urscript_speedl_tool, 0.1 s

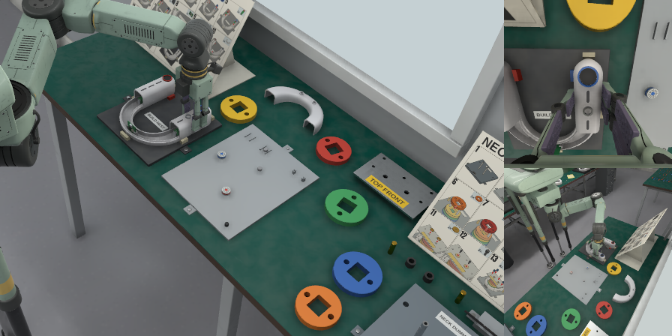R -49 1050 1158, 1 100 0, 69 0 -73, 41. Base. Camera 1093, 7 73 68, 99 -10 0

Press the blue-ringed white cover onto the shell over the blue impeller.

speedl(in_tool([-0.001, 0.004, -0.035, 0.00, 0.00, 0.00]), a=5)
rq_move(189)
set_base([0.000, 0.000, 0.00])
